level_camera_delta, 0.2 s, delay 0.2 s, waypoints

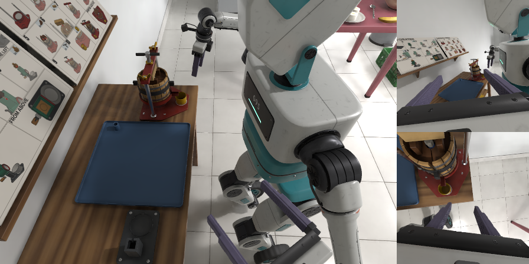R -25 761 1006, -18 98 6, 31 0 95, 70. L 74 502 217, -55 7 83, 84 3 55, 128. Base. Camera 918, -2 78 63, 100 2 0

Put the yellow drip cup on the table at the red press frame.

done
